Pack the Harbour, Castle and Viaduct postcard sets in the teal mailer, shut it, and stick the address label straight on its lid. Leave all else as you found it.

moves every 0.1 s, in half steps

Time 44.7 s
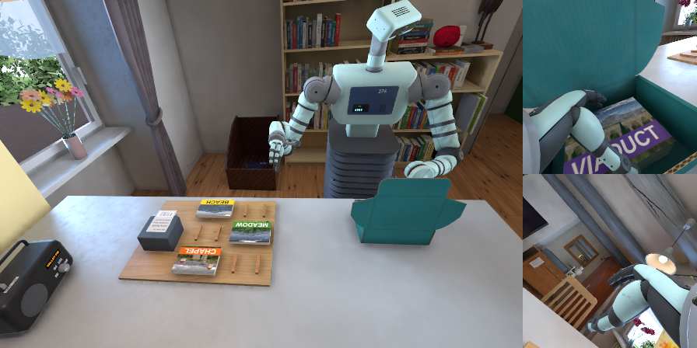C535 R505615425485560422488420441066t513500605i518578605m503579605e523655527 L604675414443582506511500599081t512521597i518401598m503402600e692653477

R574494494 L517420504i500498499m501496498
R590494492500496500500 L541420505e538476480
R598496491 L567430506500500502500i500499500
R602494492502496500500e557514473 L587444504499492510500i500499500
R602494492e530504480 L597458505498484516500
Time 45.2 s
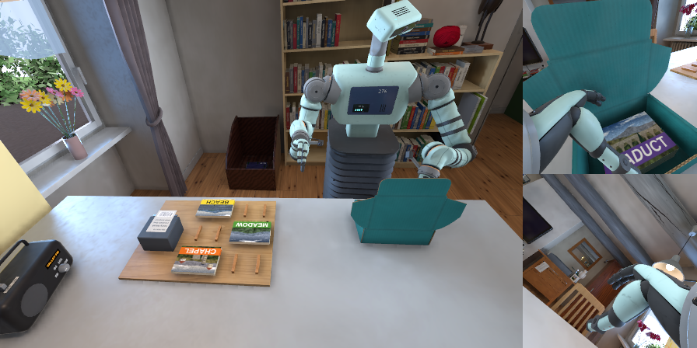C535 R530614422487561422490421440066t513500605i518578605m503579605e538660521 L618655415440580504508501600081t512524596i518398596m504397598e704647476

R600496493500496500500e508498483 L599470505498480520500
R600496493500494500500e500494480 L597478503499478522500
R600496493e509494471 L595482501499474524500
R598496491502496500500e512492466 L593482501499474524500
R597498489e505488457 L587484502499476522500
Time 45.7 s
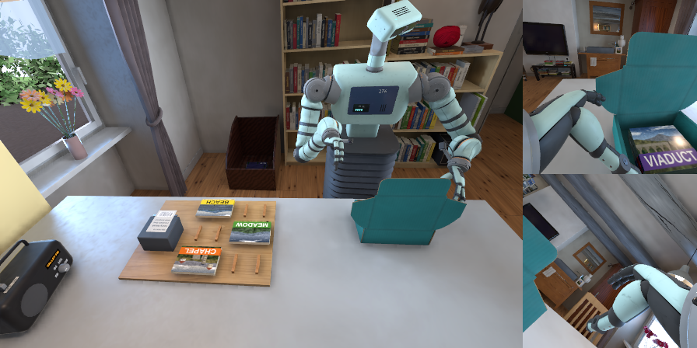C535 R555614420488561422492421439066t513500605i518578605m503579605e542659514 L642649415427567490488501599081t512524596i518398597m504397598e721646495

R597498487500496498500e501482452 L577486501498478520500
R597500483500496498500e504478443 L555488502498484516500
R594502479502496500500e507472437 L532490502497492508500
R594504473e510466432 L514496502498496502500
R591504469502498500500e516462430
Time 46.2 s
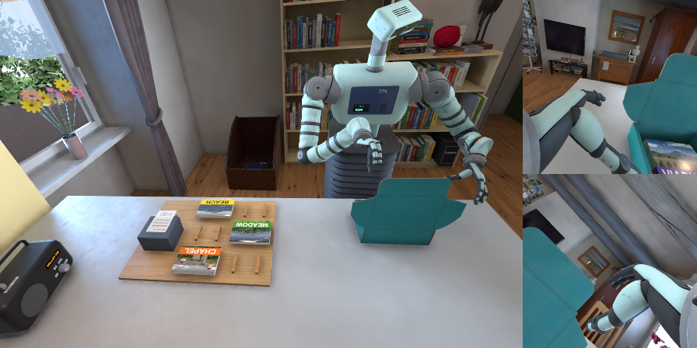C535 R585615414490562422493421439066t513500605i518578605m503579605e544652498 L658646414420556478474500596081t512524596i518398597m504397598e725645506

R583504470e521462435
R571504474e529470450
R550502482502498498500e529482471
R529500493
R512498499
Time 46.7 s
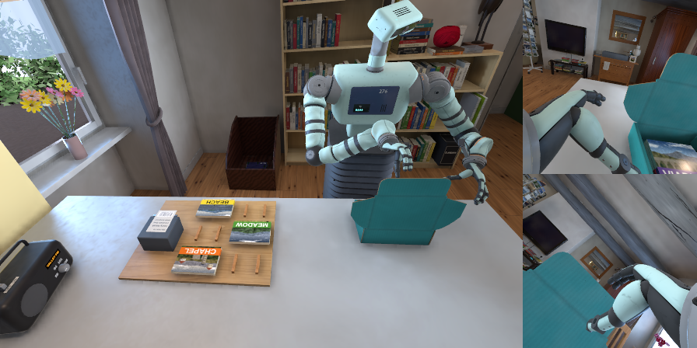C535 R602617407491563423493422438066t513500605i518578605m503579605e551645487 L658646414420556478473500596081t512524596i518398597m504397598e725645506

hold
hold
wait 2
L498496502
R496496502 L496496502
hold
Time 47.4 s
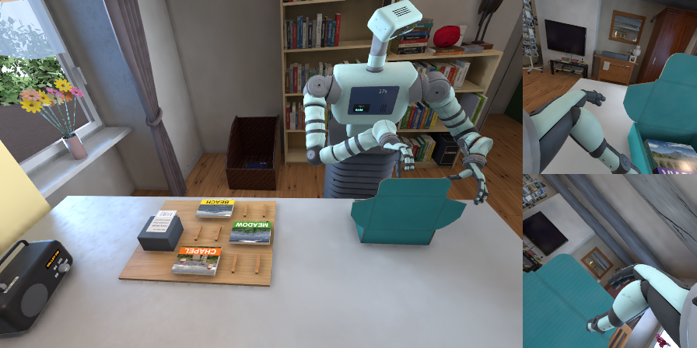C535 R603617407491563423493422438066t513500605i518578605m503579605e552645486 L658646414420556478473500596081t512524596i518398597m504397598e725645506

hold
hold
R497500490t500498500i500502500m500502500 Lt500495503i500507504m500506504
R495502476 Lt500489507i500513508m500512507
R493506458 Lt500489507i500513508m500513507
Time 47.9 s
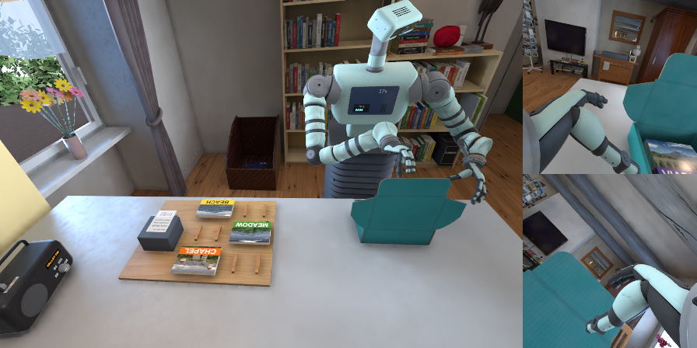C535 R602617403491563423493422438069t512498605i518580605m503580605e551644485 L658646414420556478474500596081t512517600i518406602m504405603e725645506

R494514446 Li500513505m500513504
R494524450e490480479 Lt500493502i500513502m500512501
R494532462 Lt500490502m500511500
R493532477 Lt500489502i500510500m500512500
R496528486496500500500 Lt500493501i500512500m500512500
